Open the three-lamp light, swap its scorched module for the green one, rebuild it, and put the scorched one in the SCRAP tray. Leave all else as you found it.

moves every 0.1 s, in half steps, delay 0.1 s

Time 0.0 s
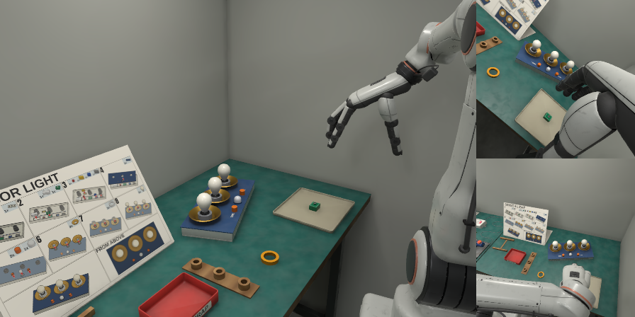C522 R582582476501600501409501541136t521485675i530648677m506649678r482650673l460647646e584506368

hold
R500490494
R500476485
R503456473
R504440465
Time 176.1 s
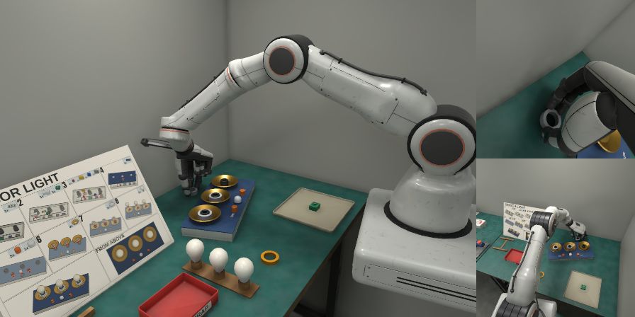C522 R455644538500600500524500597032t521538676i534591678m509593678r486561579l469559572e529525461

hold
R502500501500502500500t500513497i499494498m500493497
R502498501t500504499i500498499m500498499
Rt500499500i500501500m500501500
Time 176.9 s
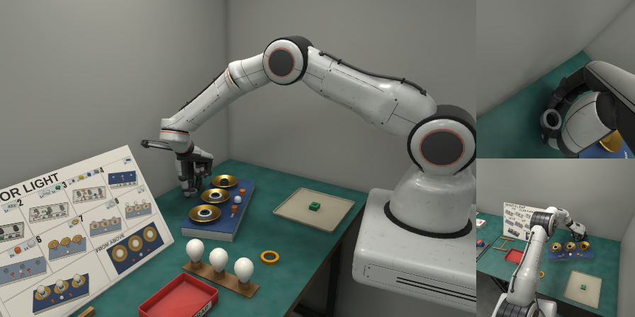C522 R455645538500600500524500597037t521536676i535593678m509595678r486561579l469559572e529525462

Rt500494500i499507500m500507500r500498506l501497504
Rt500497500m500505500r500498505l501496506
R501494498m500501500r500498509l501498507
R501478498
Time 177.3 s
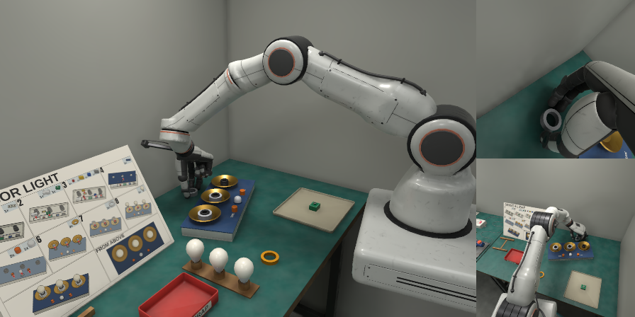C522 R455645538500600500524500597050t521531676i534601678m509602678r486559584l469556577e529525462

R504458500t501501500r500499507l501500506
R514438504t501506500i500498500m500497499r500500503l501500503
R525426508t500502500i500499500m500498500r500500503l500500503
R551428519t500505499i500497500m500497499r499500500l501500500
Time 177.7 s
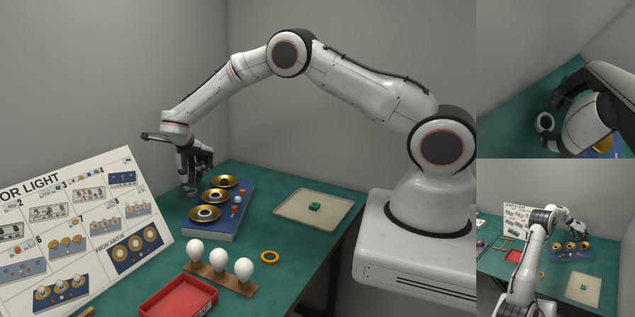C522 R456637538500600500524500597047t521532676i534601678m509601678r486557593l470555584e531520461

R575440527t500498500i500500501m500501500r500500501l500500501
R590460533i500501500m500501500
R598476536i500501500
R602490536
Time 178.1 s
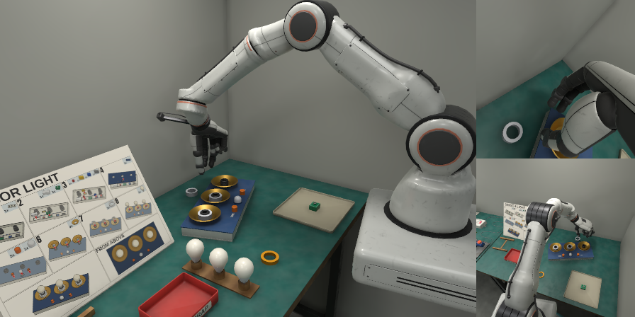C522 R471624544500600500524500597045t521534676i534600678m509600678r486557594l470556585e542505461

R599494532500506500500
R587496521501530498500
R571498506501554498500
R550500484501566498500
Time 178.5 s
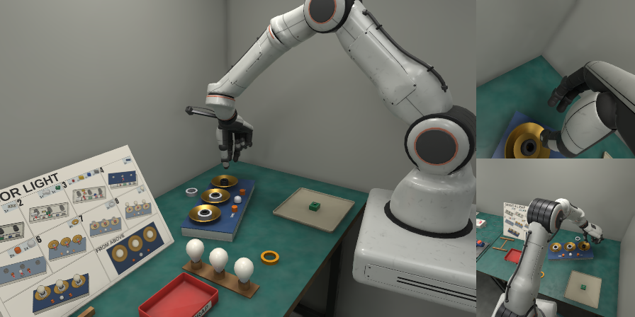C522 R492622551499600500533500594046t521533676i534600678m509600678r486557594l469556585e551498463

R529500467499568497500
R505500457499566497500
R490500457499566497500
R481500457499566497500
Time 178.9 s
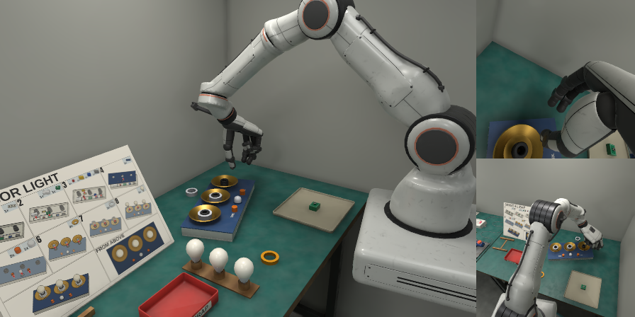C522 R499622546499600500574501567046t522533676i534600678m509600678r486557594l469556585e547502464

R478500459496566498500
R477502460496566498500
R477500462498566499500
R475502461498566499500
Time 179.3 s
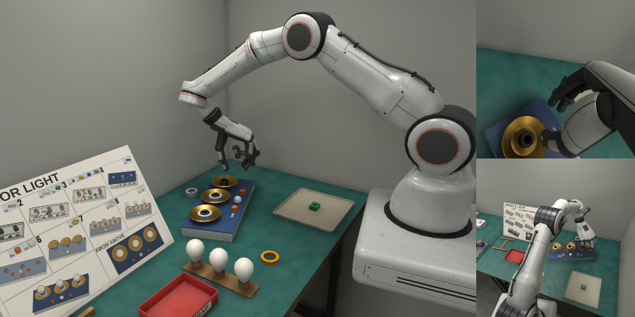C522 R495622538500600501597500523046t521533676i534600678m509600678r486557594l469556585e539514468

R477500462497566501500
R477502462497566501500
R475500461497564501500
R475500461497564501500
